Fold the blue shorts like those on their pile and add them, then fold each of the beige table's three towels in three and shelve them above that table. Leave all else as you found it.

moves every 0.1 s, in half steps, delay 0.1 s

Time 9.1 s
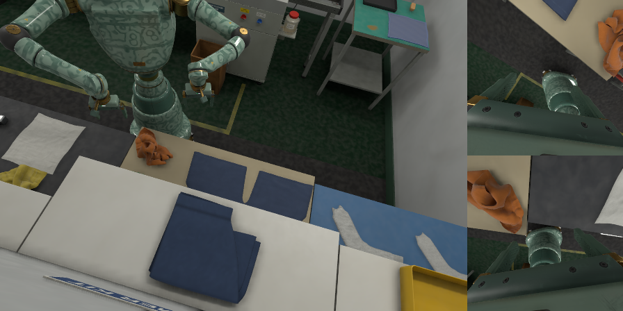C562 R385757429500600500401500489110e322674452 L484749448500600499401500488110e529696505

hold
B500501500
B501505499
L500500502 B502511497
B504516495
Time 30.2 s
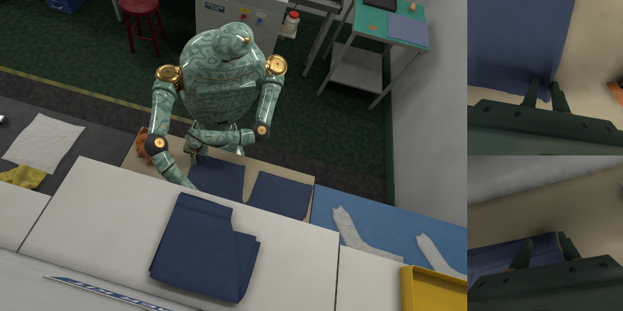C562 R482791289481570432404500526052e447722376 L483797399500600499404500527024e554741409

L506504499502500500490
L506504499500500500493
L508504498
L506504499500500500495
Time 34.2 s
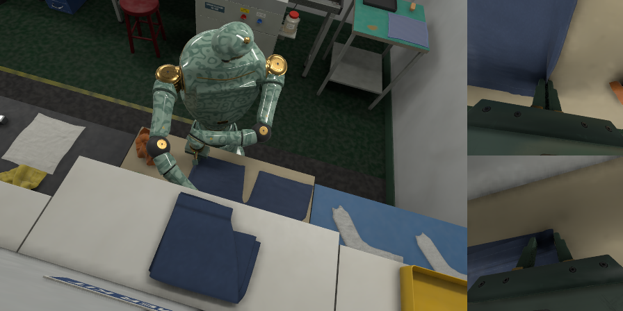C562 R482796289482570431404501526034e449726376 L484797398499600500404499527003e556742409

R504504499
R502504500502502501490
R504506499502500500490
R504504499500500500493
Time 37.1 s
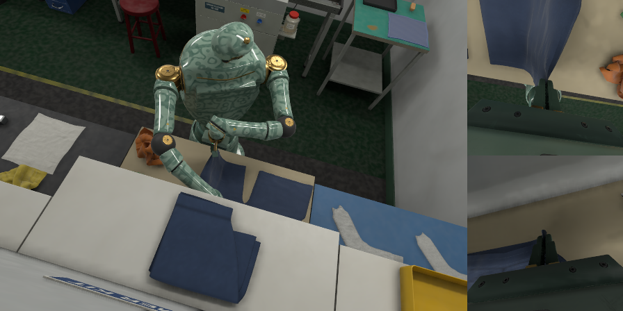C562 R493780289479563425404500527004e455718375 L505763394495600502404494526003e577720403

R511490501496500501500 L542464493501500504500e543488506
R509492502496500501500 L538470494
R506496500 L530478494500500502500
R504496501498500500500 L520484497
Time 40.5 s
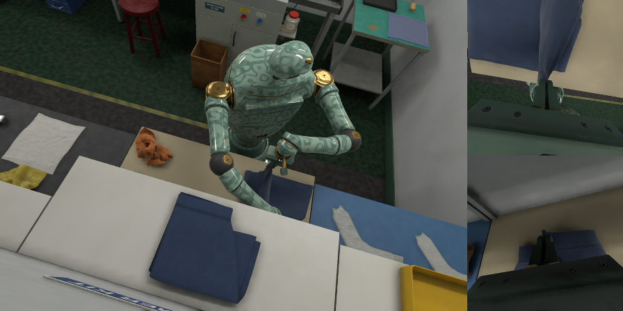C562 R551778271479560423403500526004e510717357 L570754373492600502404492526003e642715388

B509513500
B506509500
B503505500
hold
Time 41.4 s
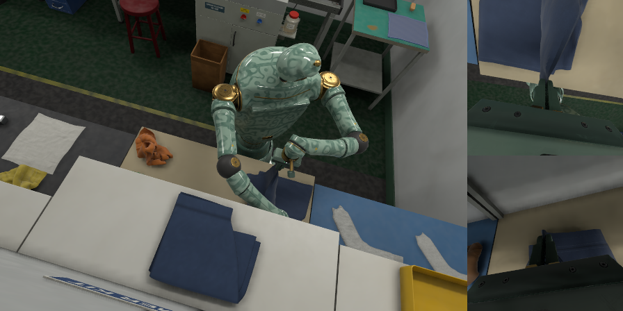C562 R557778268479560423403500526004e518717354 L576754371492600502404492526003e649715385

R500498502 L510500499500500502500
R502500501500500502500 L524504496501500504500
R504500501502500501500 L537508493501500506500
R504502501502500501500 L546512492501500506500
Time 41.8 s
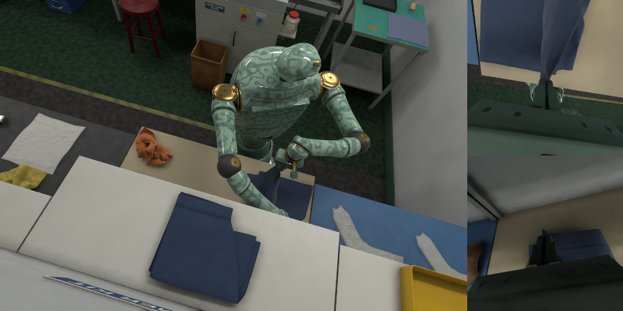C562 R557779269479561423403499526004e518717354 L579755370490599503404490526003e652716386

R504502501502500501500 L551516491501500506500
R504504501503500503500 L553518489502502508500
R504504501503502503500 L553520489502502508500e548542527
R506506500503502503500 L551524491502500508500
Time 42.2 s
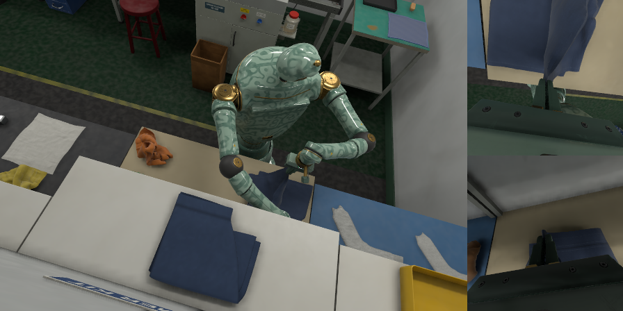C562 R558780268478562425404497526004e520718354 L590759368485599504405484526003e663722390

R506506500 L547526492502500508500
R504506501502500501500 L545526491502500508500
R504508501503500503500 L541528492502500508500
R506508500503500503500 L541528492502500508500
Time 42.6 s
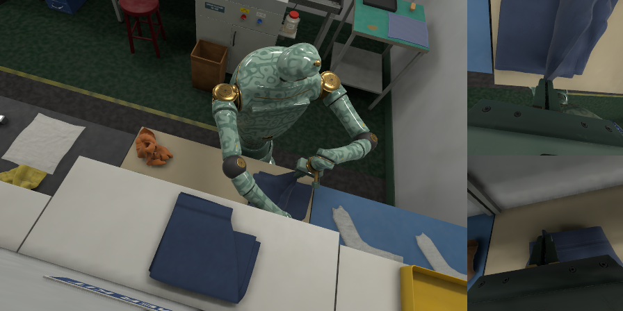C562 R559781268476563426404495527004e523719355 L601765366479598506406478526003e672730397

R504508501503500503500 L539530492502500508500
R504508499505500503500 L535532493502500510500
R504512501505500505500 L531536494503500512500e516544531
R504514501503500505500 L531538494503500512500e514546531
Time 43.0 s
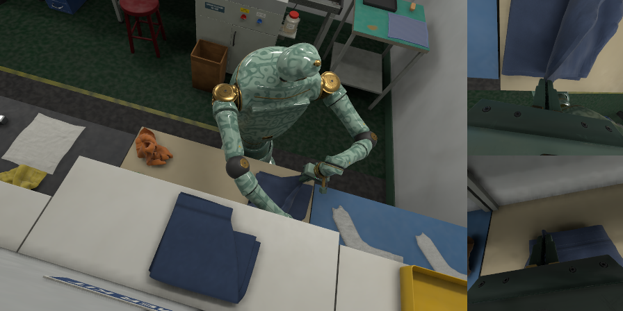C562 R560783268474565428404492527004e526721356 L609772364472596508408471526003e677737403

R506514499503500505500 L531542492503500512500
R505514497503502505500 L527544493503500512500
R506516499503502505500 L526548495503500512500
R504518499503500505500 L526550495503500512500
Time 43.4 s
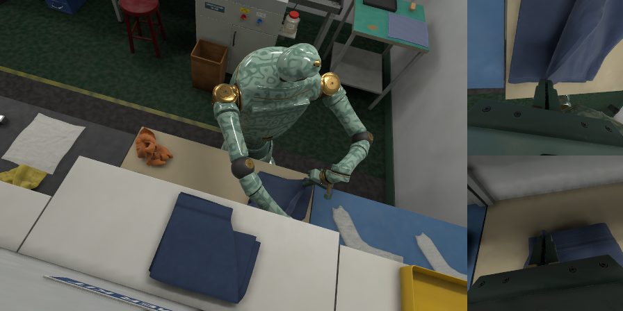C562 R561787268471566430405487527004e532725357 L615781362464593510411462525003e680746410

R504518499503500503500 L522548496503500512500
R504514499503500503500 L517542496502500510500
R502512500503500503500 L512532497501500506500
R500508500 L508520500501500504500
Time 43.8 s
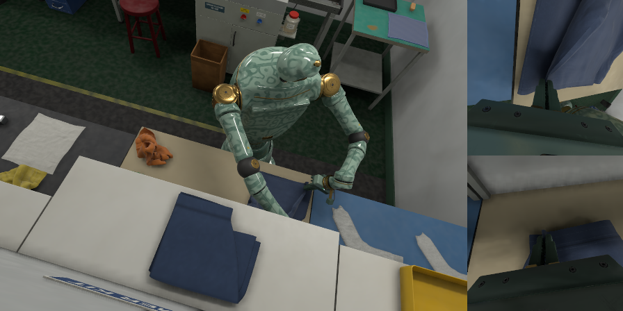C562 R562791267469567432405484527004e538730360 L620791361456589512414455524003e681753415

R500504502500500502500 L502510501
hold
hold
hold
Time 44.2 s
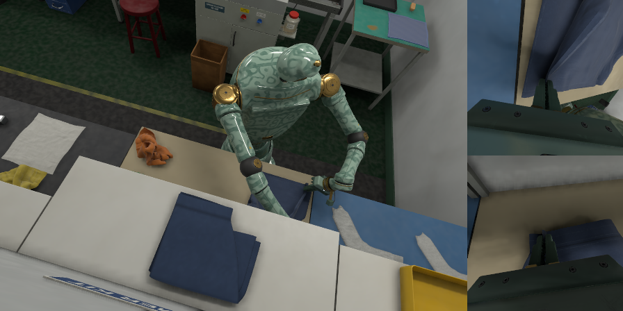C562 R563792267469567433405482527004e541732362 L620793361455588513415453524003e680755416

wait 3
L500498502
hold
hold
R500498500 L504498501500500502500
R502498500 L508500500501500504500
R504500501 L510500499501500506500
R504502501 L513500501501500506500
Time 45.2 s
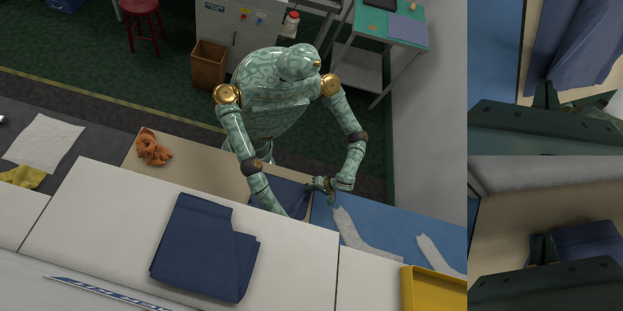C562 R563792267469567433405483527004e542732362 L621793361454588513415452524003e681755417

R504502501 L515500500501500506500
R504500501 L515502500501500506500
R504498501500498500500 L513502501501500506500
Re510504508
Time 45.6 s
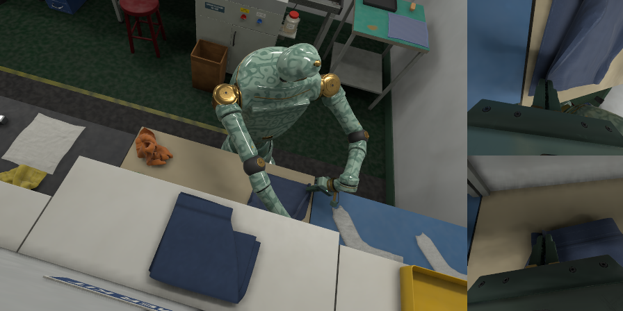C562 R564792267469567433405482527004e546734364 L624793361450585514418448523003e682755418

R500498500 L504498501
hold
hold
L500500500
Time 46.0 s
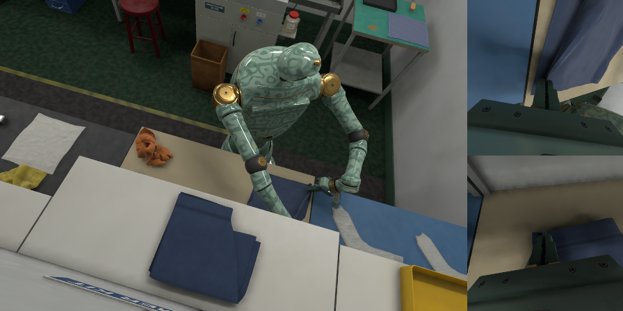C562 R564792268469567433405483526004e547735365 L625793361449585514419447523003e682755419

hold
hold
hold
R504498501499500494524e475486482 L504494501499500496525e500500498
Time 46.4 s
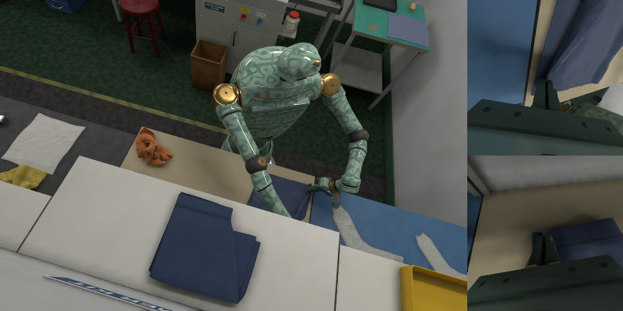C562 R564792267469567433405483526004e547735365 L625794360449585514419447523003e682755419

R511496503498498490525e453474471 L514490498499498490526e503494497
R525494508498494490500e459474476 L527488493497500486500
R539492509499488490500e476482486 L541490490496500485500
R550488510499484490500 L548492488496500485500
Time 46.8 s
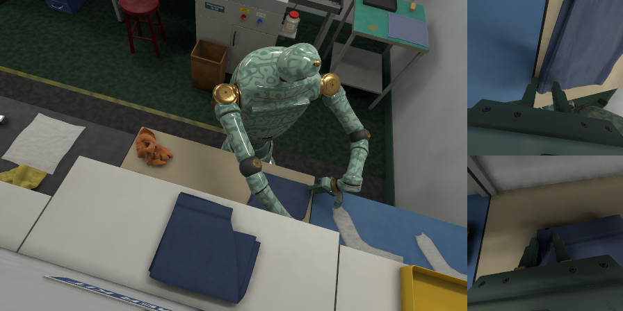C562 R568791268475568431403489523029e541731361 L629792359455589512415453524029e683754418

R547486515499482488508 L545488489496500483508
R535482522499482490500 L526480489495500481500
R520476528500486494507 L510470489495500479508
R512468532500488494500 L500460485495500479500
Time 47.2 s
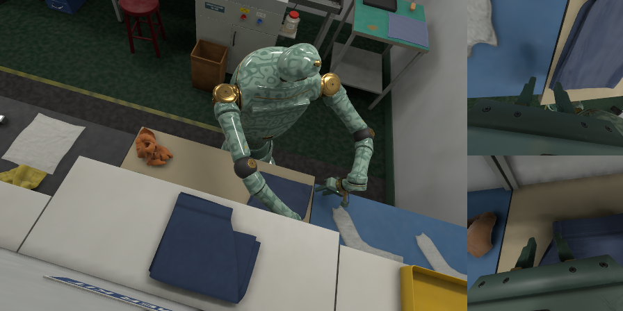C562 R577788272489569428401496511044e535726358 L637789357467594509409466524045e685749417

R513464534500488494506 L497452482493500481506
R510464532501488496500 L496450478493500481500
R510466531501490498500 L496452478494498483500
R507470527501492498500 L495452479492494485500
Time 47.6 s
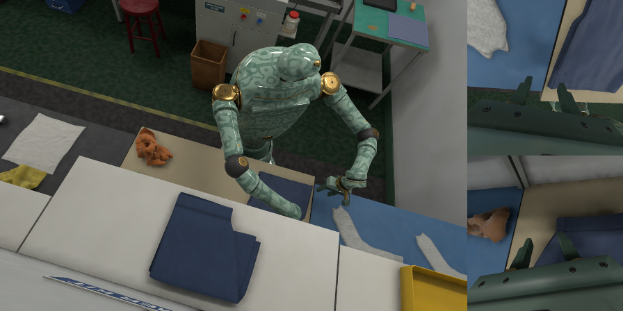C562 R580781279498569428400499502050e525718355 L637779352481598505405481525051e684741411

R505472526502492500505 L491454482489490490504
R501474527502492500500 L487456483487488491500
R497476528502492500500 L485456483487488491500
R494476524500492500500 L483456484487490491500e490478484
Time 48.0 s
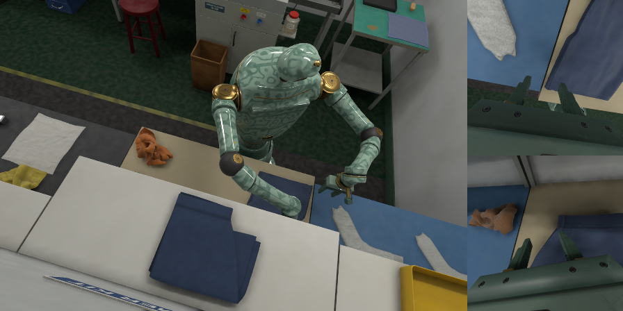C562 R580775285503570429400500496055e518710354 L634768348490599494402491518055e683732406

R491478523500492500504 L481458484488490493504
R491482521502494500500 L482462486488490493500
R492486518502494500500 L482466488490490492500
R493490512 L485474491493492496500
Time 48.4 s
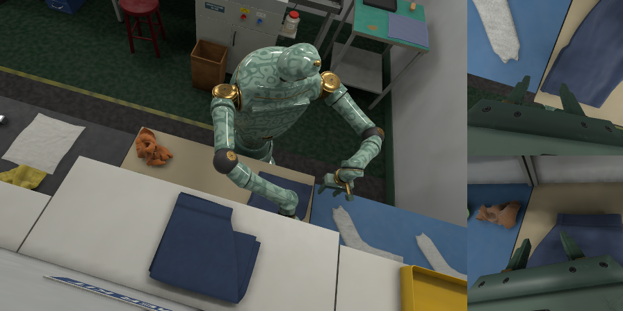C562 R579771289507571429400501491059e514707354 L631761345496599486401497512059e681729403

R494492508500496500500 L490482494495496497500
L495490497
L498496500
hold
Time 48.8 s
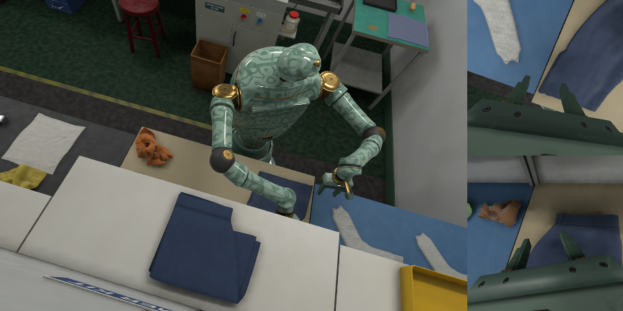C562 R578770290508571430401501489059e511705355 L629758344498599483400500510059e679725401

hold
B500503496
B499510486
B499521472
B498532457
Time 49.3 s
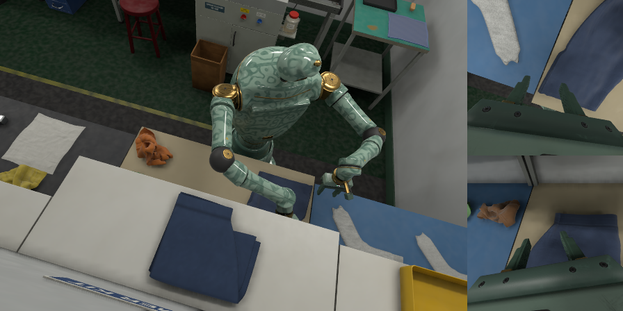C562 R576770290507571430400501491059e511706356 L628758343498599484401500511059e680725400

B498540444
B498547435
B499551430
B499553427
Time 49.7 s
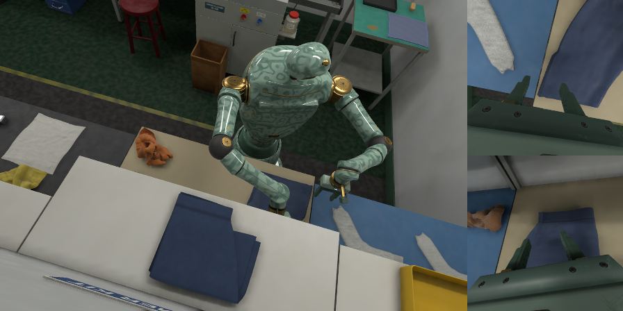C562 R564770295496571429400501506059e509706370 L624758339495599484404500527059e683725387

B499552428
B499549433
B499543441
B498535452
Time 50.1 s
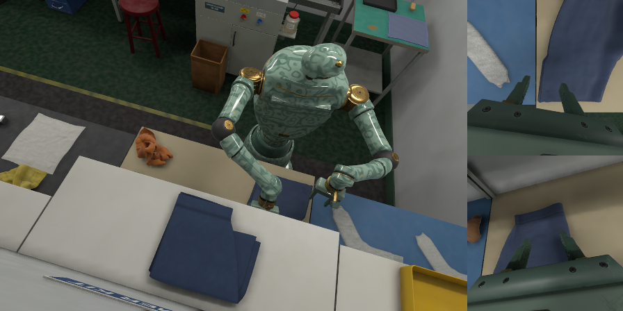C562 R549770304481571432404501527059e512706389 L617758335492599485411500546059e685725369

B498525466
B499514481
hold
hold
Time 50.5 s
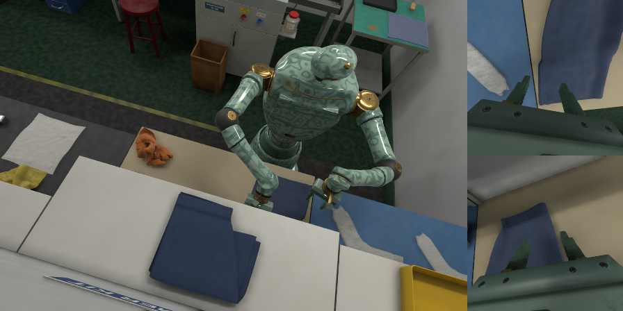C562 R543770310474571434407501537059e514706399 L613758333490599486417500556059e685725360

hold
hold
R502498501
hold
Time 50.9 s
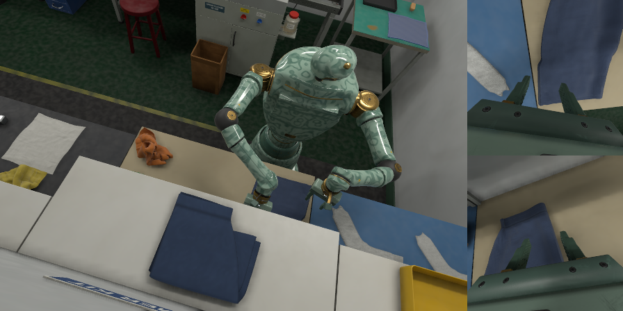C562 R543770310474571434407501537059e514706399 L613758333490599486417500556059e685725360

hold
L501500506500506500500
L503502512500512498500
L506504515501520498500
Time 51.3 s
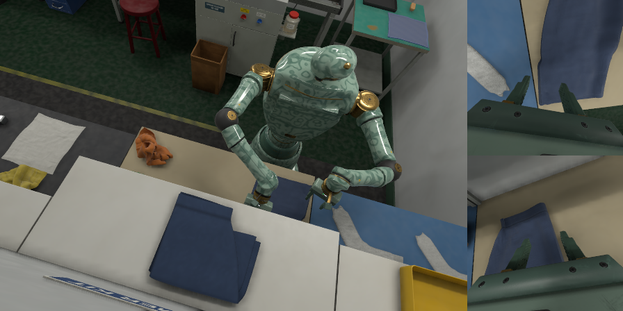C562 R543770310474571434407501537059e514705399 L613758333490599487419500558059e685725360

L507506519501524498500
L508508523501528496500
L508508525503530495500
L508508525503530495500
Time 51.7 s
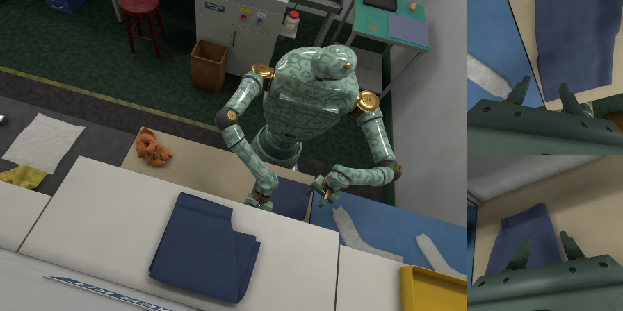C562 R543770310474571434407501537059e514706399 L615760337491599489431501572059e686727360

L508508525501532496497
L510508524501532496500
L510506524503532495500e505514503
L508508525503530495500
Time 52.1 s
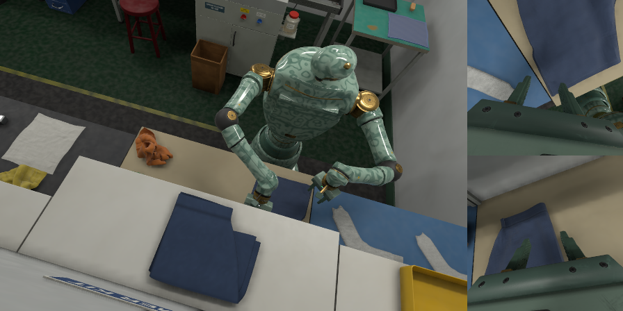C562 R543770310474571434407501537059e514706399 L617761342492599492450503586056e688729361

L508508523501530496500
L510508522501530496500
L508508525503530495500
L508508525503532495500
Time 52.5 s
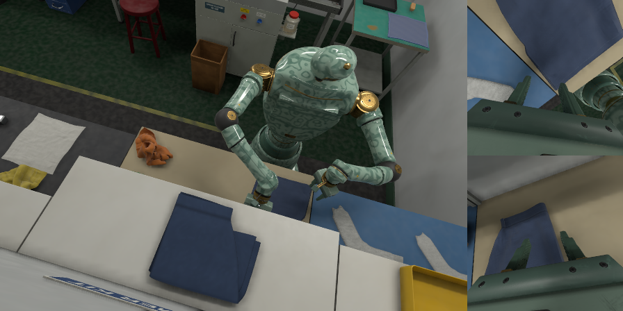C562 R543770310474571434407501537059e514706399 L618763347494600495471503596056e689731362

L508508525503532495497
L510508524501530496500
L510506524501530496500
L510506524503532497500e501514506
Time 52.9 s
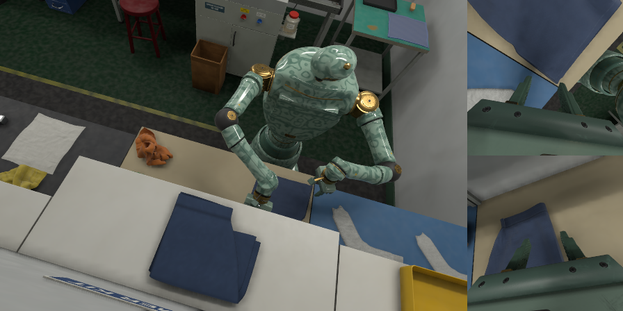C562 R543770310474571434407501537059e514706399 L620765352496600497494502600053e690732362

L508508523503530497500
L507508521501528496500
L507506519501524496500e506490499
L506504515501518498500e508488498
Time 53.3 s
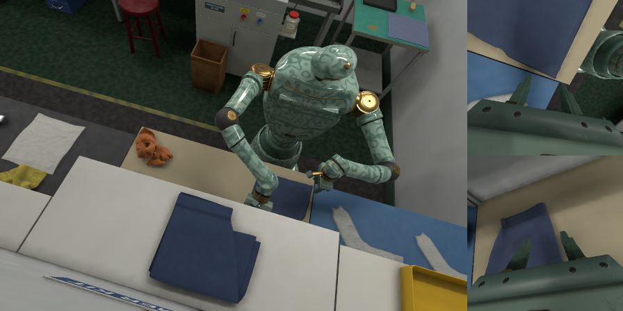C562 R543770310474571434407501537059e514705399 L622767357499600499516501599053e691735363

L504502509501512498500
hold
L500500502500502500500
hold
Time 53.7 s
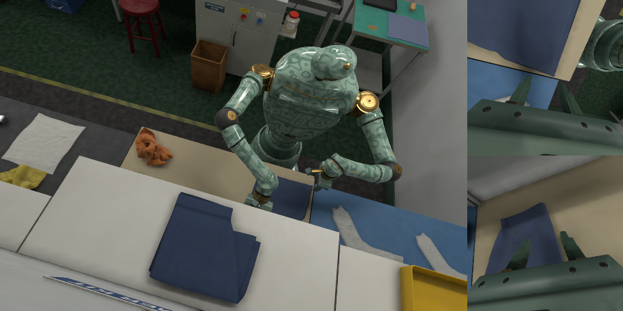C562 R543770310474571434407501537059e514706399 L623768358500600500524500597053e692733363

L500498502
L500498502
R500500502
R503502503501504496500
R504504507504508493500
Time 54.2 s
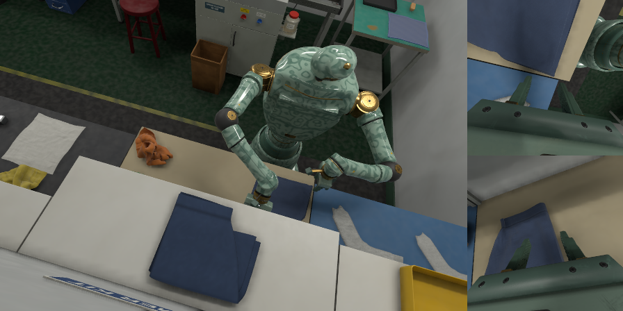C562 R543770310474571434407501537059e514706399 L623768358500600500524500597053e692733363

R507506511505510488500
R508510516508514483500
R511514520512518481500e504498499
R516516523513520478500e507498496
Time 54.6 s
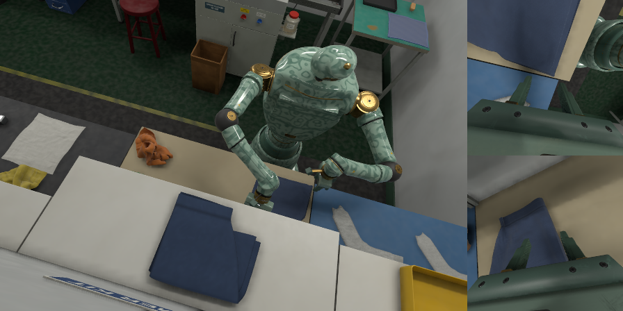C562 R544772312475575439411507545059e514706398 L623768358500600500524500597053e692733363

R523516527514524474500e507498496
R527520534517528471500
R533520541523532467500
R541524545525534462500e505508497
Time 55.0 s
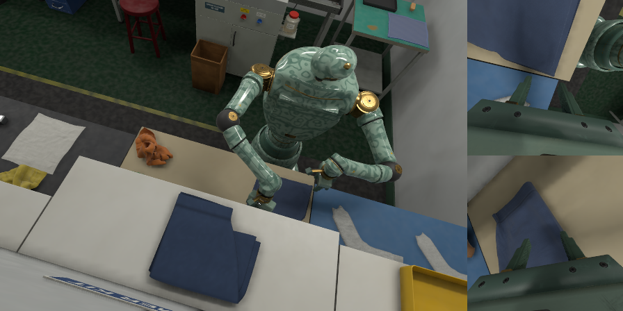C562 R549777319482587454425518564059e516707397 L623768358500600500524500597053e692733363

R548524552529536460500e503510497
R557522560533538459500e503512497
R564522566539542457500e503516497
R572518570544544454500e505520495
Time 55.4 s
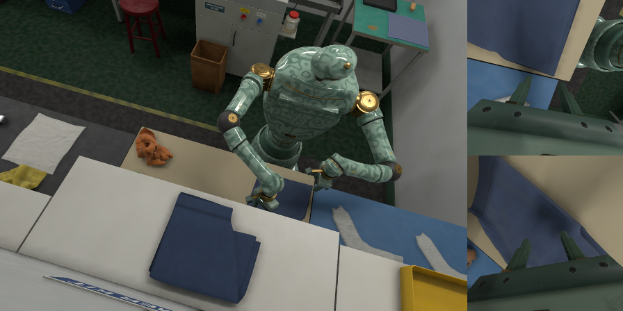C562 R559781329497597474448521583059e516709397 L623768358500600500524500597053e692733363

R577512575550546452500e500528498
R582504578555548451500e498532500
R586492577561550449500e496536501
R587480575566550450500e495540503
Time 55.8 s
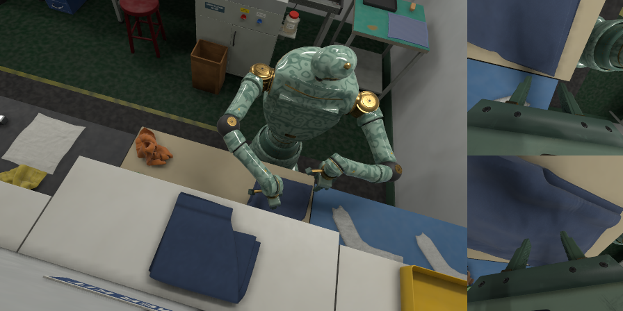C562 R575784344528596505484499599059e517714397 L623768358500600500524500597053e692733363

R586466569572550451500e493546506
R581448560580548449500e494546508
R572432548584546448500e492548510
R562418532588544449500e493550512
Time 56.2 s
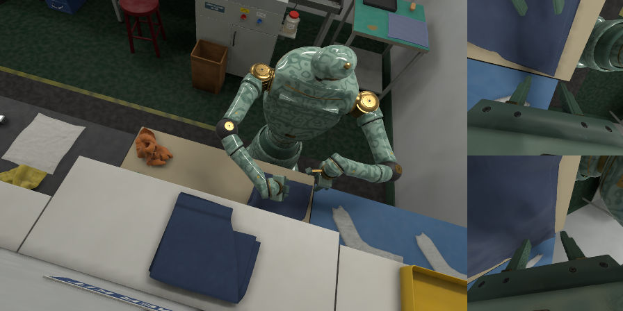C562 R593777359566568532511449585059e516722398 L623768358500600500524500597053e692733363

R548406510590540448500e493550514
R534400487589538446500e495548514
R520398464585538445500e494544516
R507402440580538449500e494538516
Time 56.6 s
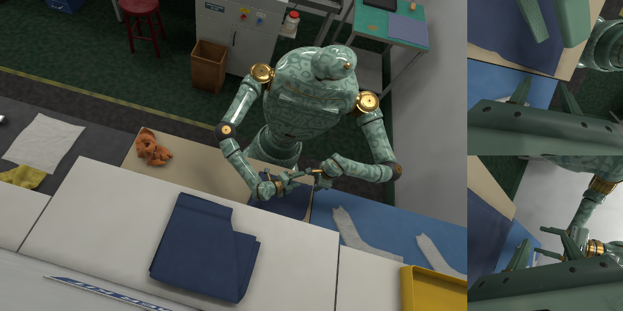C562 R604758361593514534501406533059e514732400 L623768358500600500524500597053e692733363

R498416420575540456500e493532514
R497432400570546466500e492520510
R497452393564550477500e492508508
R499472399559548489500e491500506
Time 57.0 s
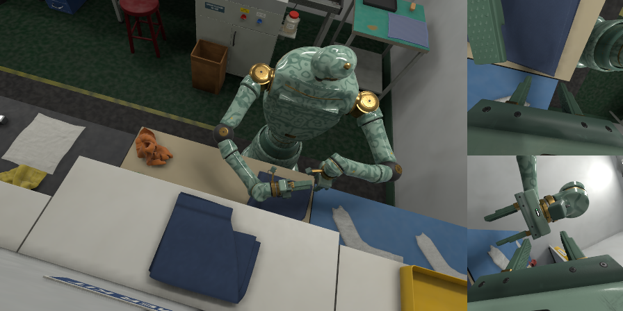C562 R605740345596472500472405483059e513738403 L623768358500600500524500597053e692733363

R498490410555544498500e493496504
R496508420555542505500e492494502
R493520434555538506500e492492502
R490532447558534508500e492490502
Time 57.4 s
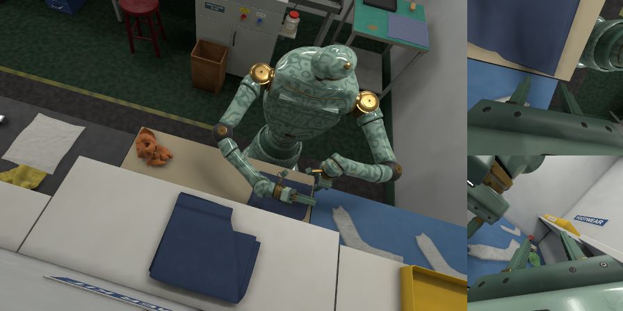C562 R605738323587479455458422454059e512737403 L623768358500600500524500597053e692733363

R488542462561530511500
R486550479561528513500
R486554495559524514500
R488558511560520516500e496490499
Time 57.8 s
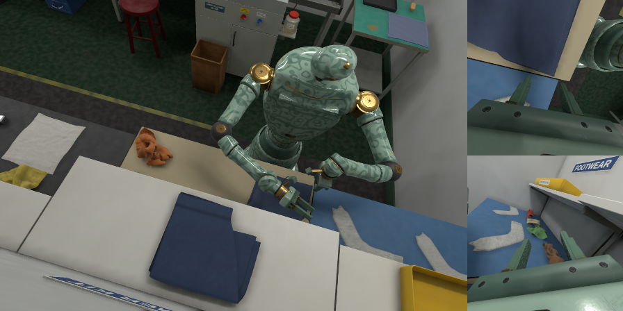C562 R602747316575511435450444434059e510734403 L623768358500600500524500597053e692733363

R488558526558516518500e496490499
R488558542555514521500e496488499
R484550552553510522500e498482499
R483546562550508524500e498482499
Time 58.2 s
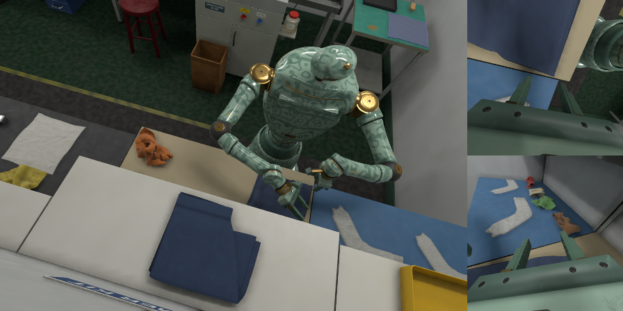C562 R599759323564547439447468421059e509732403 L623768358500600500524500597053e692733363

R481542569546504527500e499482496
R478538574544502528500e499484496
R474528575540500529500e499486496
R472520575537498530500e500486498
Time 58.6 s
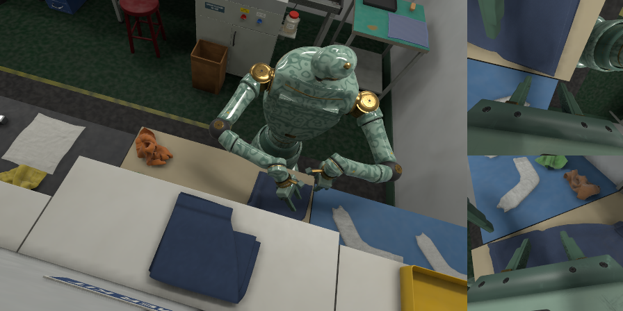C562 R596767335552572455449484416059e509729403 L623768358500600500524500597053e692733363

R469516574532494529500e500486498
R468510570528492528500e500486498
R465506567524492529500e500486498
R464500561522492528500e500486498
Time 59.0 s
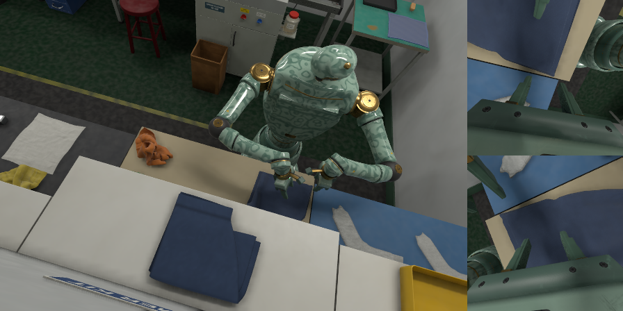C562 R589771351537590476453495412059e508727403 L623768358500600500524500597053e692733363

R464498555519492526500e500488498
R467496548517492525500e500492498
R469494541512490522500e501490498
R470492535509490520500e501490498
